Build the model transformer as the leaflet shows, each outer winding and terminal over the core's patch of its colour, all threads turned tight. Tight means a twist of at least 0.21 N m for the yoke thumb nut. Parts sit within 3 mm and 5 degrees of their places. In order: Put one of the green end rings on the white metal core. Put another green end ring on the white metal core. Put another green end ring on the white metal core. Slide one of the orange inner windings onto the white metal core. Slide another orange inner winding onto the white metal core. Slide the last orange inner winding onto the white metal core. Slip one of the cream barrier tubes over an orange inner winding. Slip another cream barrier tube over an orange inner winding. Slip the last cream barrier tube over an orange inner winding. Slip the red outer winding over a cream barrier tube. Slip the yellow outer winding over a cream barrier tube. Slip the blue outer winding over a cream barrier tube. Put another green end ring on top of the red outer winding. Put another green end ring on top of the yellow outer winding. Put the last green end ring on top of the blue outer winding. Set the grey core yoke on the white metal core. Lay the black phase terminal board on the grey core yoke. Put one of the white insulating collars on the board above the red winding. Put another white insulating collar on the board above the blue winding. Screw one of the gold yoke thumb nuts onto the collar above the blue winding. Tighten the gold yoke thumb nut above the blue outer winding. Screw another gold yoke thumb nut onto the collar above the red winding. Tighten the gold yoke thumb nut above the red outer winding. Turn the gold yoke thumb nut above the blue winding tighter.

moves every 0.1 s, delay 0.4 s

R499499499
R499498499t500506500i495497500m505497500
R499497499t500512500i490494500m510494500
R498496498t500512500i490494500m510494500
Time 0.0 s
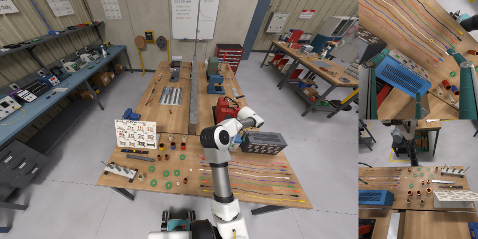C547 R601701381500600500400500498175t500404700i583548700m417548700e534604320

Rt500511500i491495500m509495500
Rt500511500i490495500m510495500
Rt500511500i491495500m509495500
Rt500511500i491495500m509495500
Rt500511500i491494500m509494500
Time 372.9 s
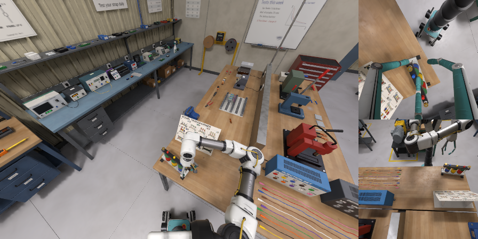C547 R510713328500600501400500499059t500464700i531518699m469518700e597656324

hold
hold
hold
hold
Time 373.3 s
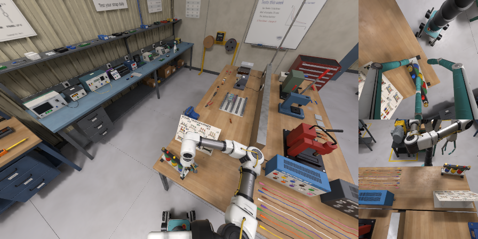C547 R510713328500600500400500499059t500464700i531518699m469518700e597656324

hold
hold
hold
hold
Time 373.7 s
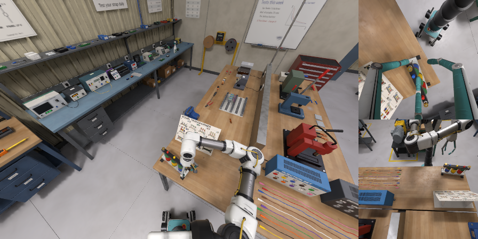C547 R510713328500600500400500499059t500464700i531518699m469518700e597656324

done
